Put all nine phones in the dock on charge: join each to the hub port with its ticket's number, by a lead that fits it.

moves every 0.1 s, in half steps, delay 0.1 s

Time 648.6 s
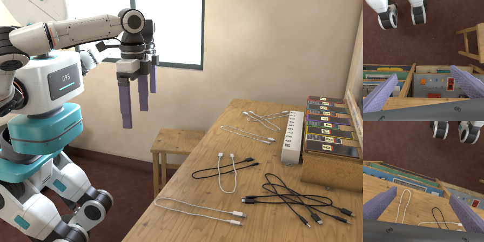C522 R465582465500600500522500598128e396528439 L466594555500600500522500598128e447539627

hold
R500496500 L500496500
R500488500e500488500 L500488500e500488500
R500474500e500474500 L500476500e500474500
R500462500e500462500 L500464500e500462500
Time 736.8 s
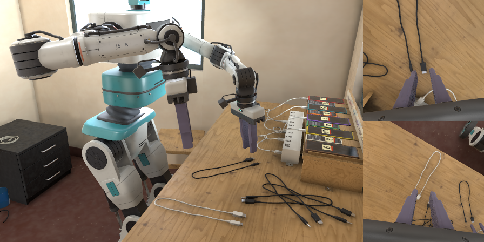C522 R502588434517598493504506600030e417531428 L559631503516598508457500590030e539559573

L500546500
L500526500
Le502496499
hold
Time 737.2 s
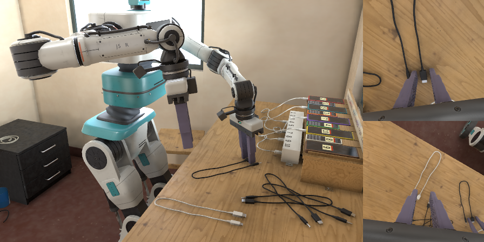C522 R502588434517598493504506600030e417531428 L559637503516598507458500591030e538561572

hold
L500500500501500502470
hold
hold
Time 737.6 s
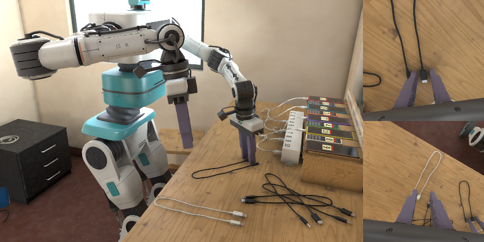C522 R502588434517598493504506600030e417531428 L559637503515599508458499591030e538561572

hold
hold
hold
L501494502
L500468500
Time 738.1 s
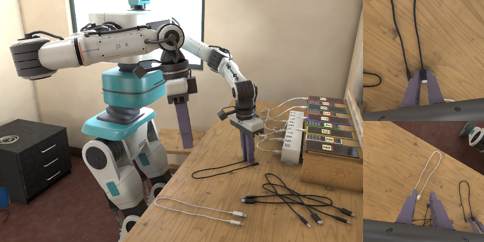C522 R502588434517598493504506600030e417531428 L559637503515598508458499591015e538560572

L497434499
L495404498
L495384498499500498500
L496378497497500495500e521442504
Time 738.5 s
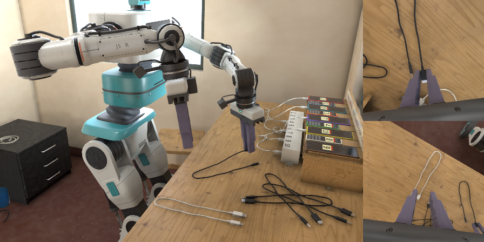C522 R502588434517598493504506600030e417531428 L558621503516598507458500591015e542553573

L496378497496500489500e518438504
L497378502494500481500e518442511
L501380511491502475500e523422521
Re498500501 L519400538493510476500e535412554
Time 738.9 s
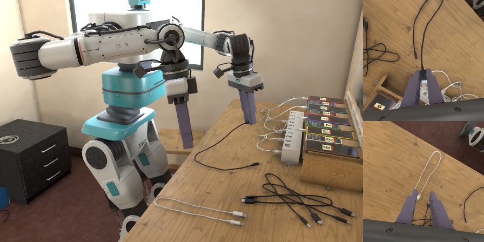C522 R502588434517598493504506600030e417531428 L558594503527596502459510591015e547538577

L537426569496516481500e541436580
L550460593501522490500e542474607
L557488606507524496500e535492616
L562502610508526498500
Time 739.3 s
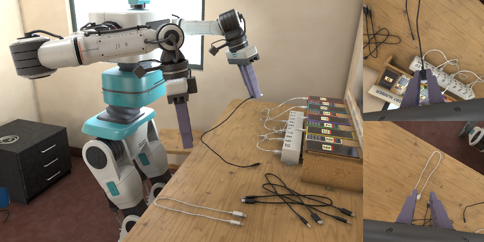C522 R502588435517598493504506600030e417531428 L566580519539592495473516595015e555530598

L562502610508526498500
L559502609508526498500
L561502608508526498500
L561502608508524498500e484500622
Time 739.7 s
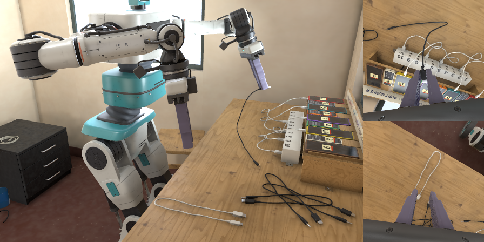C522 R502588435517598493504506600030e417531428 L579580543540591492493511599015e556532625

L559500609506524499500
L558500607506526499500
L558502607508526498500
L561500608507526496500
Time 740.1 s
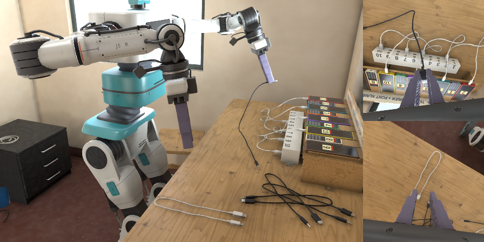C522 R502588435517598493504506600030e417530428 L592580567539592489513507599015e549532649

L560500606507526496500
L558514603509524500500
L556530592509522504500
L548556565509516511500
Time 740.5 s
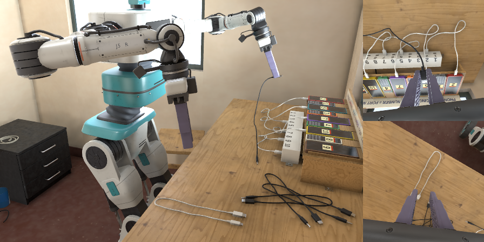C522 R502588435517598493504506600030e417530428 L605582590537592486531502595015e541534663

L534582536510510517500
L523596512512506521500
L515596498511502519500
L513594495508500514500
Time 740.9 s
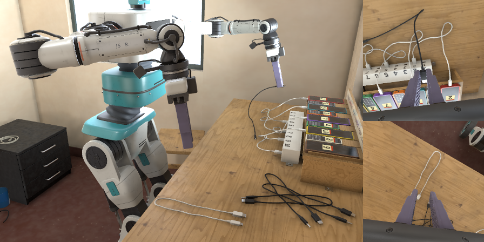C522 R502588434517598493504506600030e417530428 L612600597522597491538500593015e545540656

L513594495505500509500
L511596496503500505500e513528470
L510594494
L510582494
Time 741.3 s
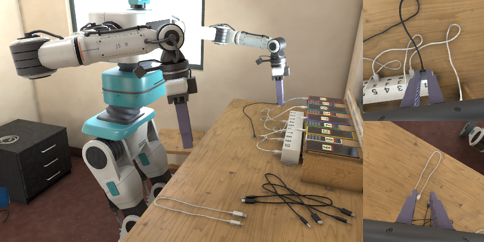C522 R502588435517598493504506600030e417531428 L614621596516599494538500593015e548546649

L509566495
L505536497
L502512499
hold
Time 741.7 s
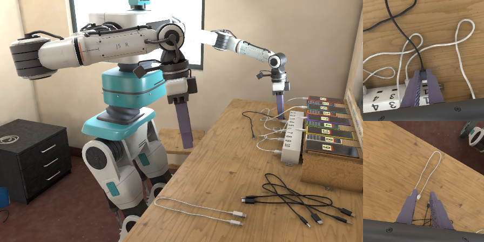C522 R502588434517598493504506600030e417531428 L616633595516599494538500593015e549550646

hold
L507498496
L514498492
L516498491
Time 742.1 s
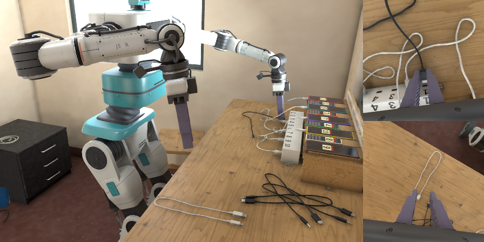C522 R502588435517598493504506600030e417531428 L617633594516599494538500593015e549551644

L515498494
L518498495499500498500
L523500492498500497500
L526500490497498495500
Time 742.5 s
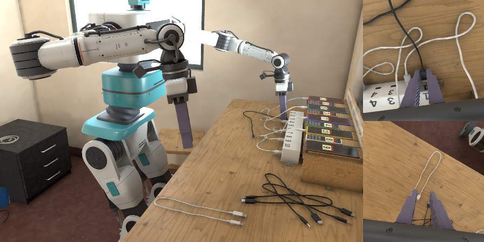C522 R502587435517598493504506600030e417531428 L619633594515599494538500593015e550551641

L530500488496500493500
L528500489497500490500
L520500491498500492500
L511498496497500495500
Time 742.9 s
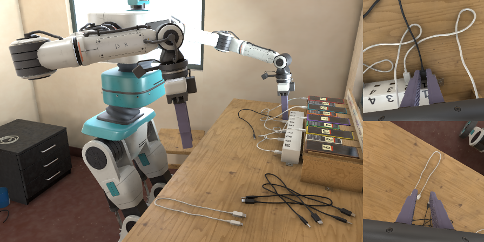C522 R502587435518598493504506600030e417531428 L620633593515599494537500593015e551551640

L502498499499500498500
L500498500
hold
hold
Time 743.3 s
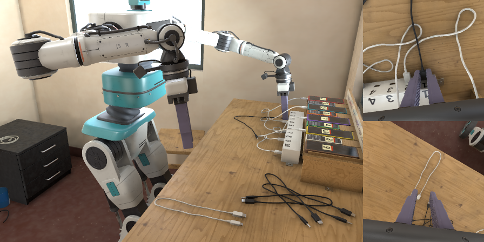C522 R502588434517598493504506600030e417531428 L620633593516599494537500593015e551551641

L500498500499500498510
hold
hold
L500498500
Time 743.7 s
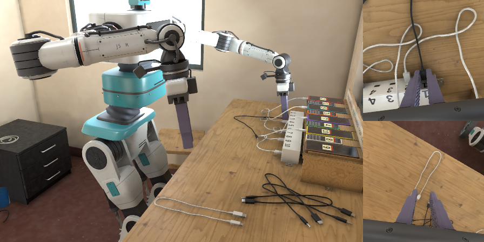C522 R502588434517598493504506600030e417531428 L620633593516598494537500593015e550551641

hold
hold
L498496501
L496468500
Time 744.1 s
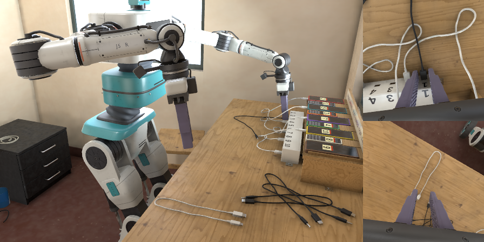C522 R502588434517598493504506600030e417531428 L620632593516598494537500593025e550551642

L494436501e499468519
L489406501500502500500e499456523
L479392496500508500500e495454528
L460404474497528495500
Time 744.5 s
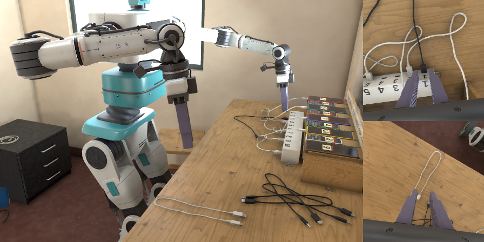C522 R502588434517598493504506600030e417531428 L618616593517598493539500592025e550543647

L438430447493548488500
L423464429493564488500
L417490418494574490500
L414502413493578492500
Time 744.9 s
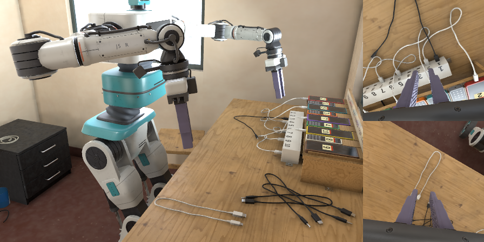C522 R502588435517598493504506600030e417531428 L604604581520596482571498571025e546541654

L413502411494578494500
L413504411494578497500e510506481
L416514416493574499500e514508472
L437550437496556505500e511524471
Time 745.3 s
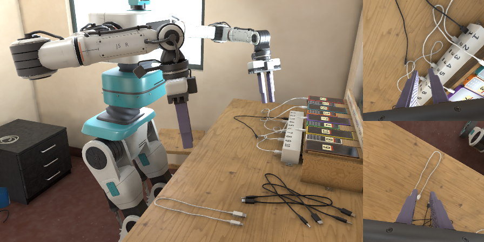C522 R502587434517598493504506600030e417531428 L586604562510594469598496519025e548543650

L460584461498536508500e507540471
R500500500 L480590481498518505500e501538481
L494572494e498526492
L500538500
